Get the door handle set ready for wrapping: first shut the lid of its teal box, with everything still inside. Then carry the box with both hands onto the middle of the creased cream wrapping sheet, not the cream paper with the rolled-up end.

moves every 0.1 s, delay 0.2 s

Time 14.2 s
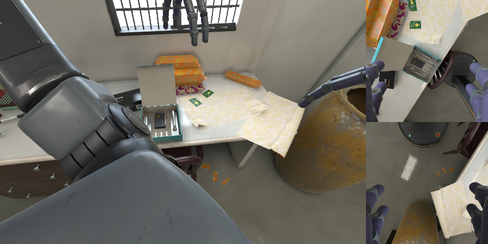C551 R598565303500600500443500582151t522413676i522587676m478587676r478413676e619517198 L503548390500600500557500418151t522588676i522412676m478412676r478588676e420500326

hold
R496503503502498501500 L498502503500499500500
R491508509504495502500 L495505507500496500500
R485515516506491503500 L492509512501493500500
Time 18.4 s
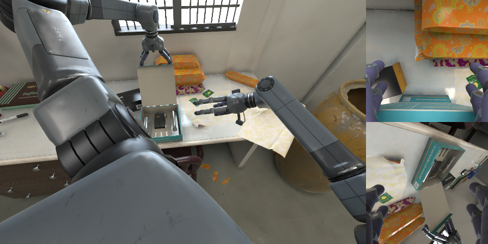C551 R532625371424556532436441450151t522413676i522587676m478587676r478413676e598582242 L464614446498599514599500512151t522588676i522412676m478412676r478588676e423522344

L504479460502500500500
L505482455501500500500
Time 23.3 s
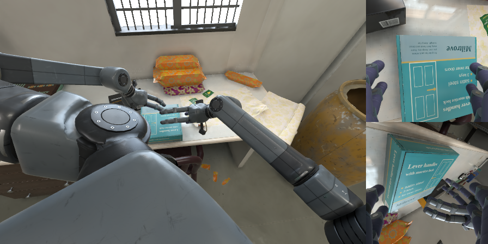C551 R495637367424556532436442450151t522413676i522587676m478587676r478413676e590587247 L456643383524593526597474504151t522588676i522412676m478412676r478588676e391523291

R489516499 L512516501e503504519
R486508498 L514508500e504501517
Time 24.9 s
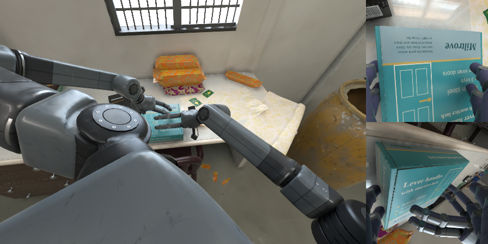C551 R488644367426558533434443452151t522407674i522587676m478587676r478407674e585589249 L464650383524593526596474505151t522587676i522409675m478409674r478588676e393525301

R493475497t499514505r500514505e502494502 L505477499
R493480498r500515505e501495502 L505482499i500516505m500516505
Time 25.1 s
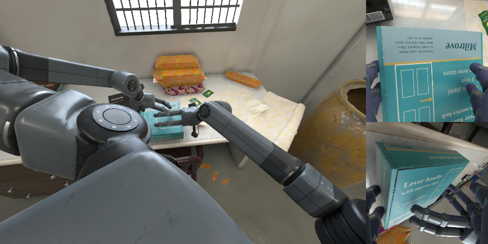C551 R488639367426558533434442452151t522408674i522587676m478587676r478408674e586587249 L464645383524593526596474505151t522587676i522411675m478411675r478588676e392524299

R492487498t499514505r500515505 L505488499
R492492498t499514505r500515505
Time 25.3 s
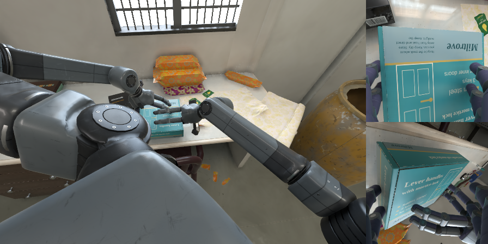C551 R488635367426558533434443452151t522409675i522587676m478587676r478409675e588585249 L463641384524593527596474505151t522588676i522412676m478412676r478588676e392523296

hold
Rt499514504r500515505
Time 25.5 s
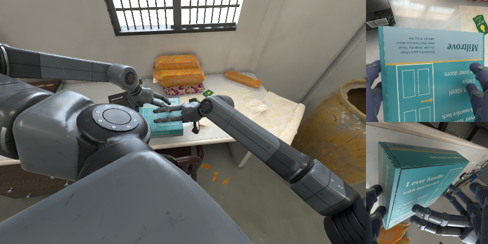C551 R488634367426558533434443452151t522411675i522587676m478587676r478410675e588583249 L463639384524594526596474505151t522587676i522413676m478412676r478588676e392522294

hold
R494495499502499503500 L511497500500502499500m500516505
R499495500502501503500r500514504 L517497504500505499500
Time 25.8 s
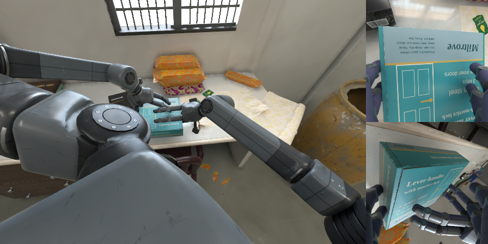C551 R488633367426558533434443452151t522412676i522587676m478587676r478411675e588583249 L463639384524594526596474505151t522587676i522413676m478412676r478588676e392522294

R505496501501505503500 L526497508500508499500e501510519
R510496503501508503500 L533497512500510499500e502513526
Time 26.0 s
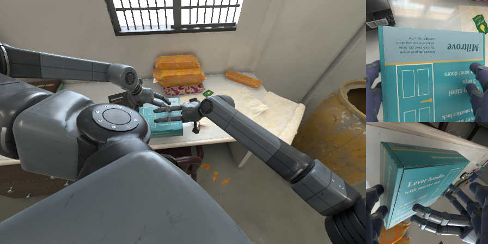C551 R489633367426558534433443453151t522413676i522587676m478587676r478412676e589583249 L464639384524594526597474504151t522587676i522412676m478412676r478588676e392523295

R513496504502509503500 L538496514500512499500e505514531
R513496504502510503500t499511503 L539496514500513499500e507516533
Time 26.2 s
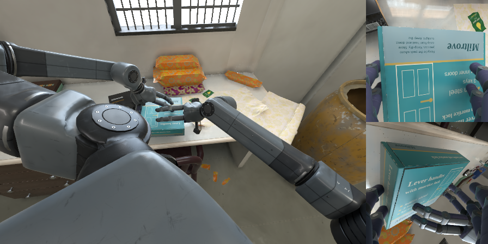C551 R492633368428558538430443457151t522413676i522587676m478587676r478413676e591582248 L468639386525594524597474498151t522587676i522412676m478412676r478588676e392525299

R511495504502510503500 L538497513500513499500
R510494505502509502500r500512504 L535497511500512499500
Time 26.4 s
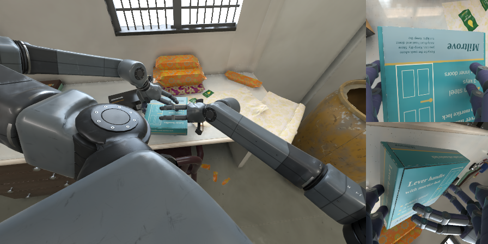C551 R497633369432558545427443464151t522413676i522587676m478587676r478413676e595581246 L474639389527594522596475490151t522587676i522412676m478412676r478588676e393528306

R509496505502508502500 L534497510500511499500
R508495506503508503500t499510503 L533496510501511498500m500517505
